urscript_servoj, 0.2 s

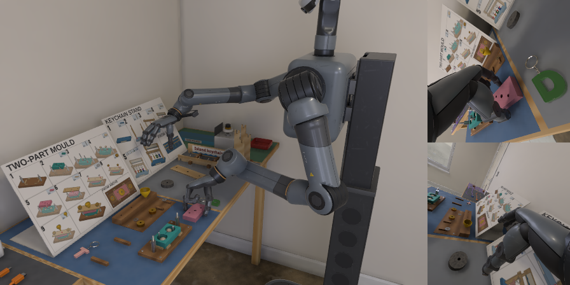R joints 56 26 -52 70 99 -43 -37, 648 82 157, -2 41 -91, 37 85 37, 96, tips 17 -13 122, 29 106 123, 6 107 125, -18 107 121. L joints -28 12 -30 116 -46 -68 37, 383 251 21, -2 43 -90, -98 -18 -7, 39, tips 17 -8 123, 27 -84 125, 6 -44 75, -13 -40 67. Torso joints 723. Camera -160 1156 682, 43 -83 -36, -89 -46 1
servoj([0.9826, 0.4541, -0.9047, 1.2140, 1.7346, -0.7510, -0.6508]) # right
rq_move(0) # right
set_thumb([0.017, -0.013, 0.122]) # right
set_index([0.029, 0.106, 0.123]) # right
set_middle([0.006, 0.107, 0.125]) # right
set_ring([-0.018, 0.107, 0.121]) # right
servoj([-0.4810, 0.2103, -0.5169, 2.0328, -0.7995, -1.1782, 0.6392]) # left
rq_move(150) # left
set_thumb([0.017, -0.008, 0.123]) # left
set_index([0.027, -0.084, 0.125]) # left
set_middle([0.006, -0.044, 0.075]) # left
set_ring([-0.013, -0.040, 0.067]) # left
set_torso([0.723])

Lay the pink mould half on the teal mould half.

set_index([0.029, 0.106, 0.124]) # right
servoj([-0.4812, 0.2038, -0.5195, 2.0301, -0.8079, -1.1844, 0.6454]) # left
set_middle([0.006, -0.044, 0.076]) # left
set_ring([-0.013, -0.040, 0.068]) # left
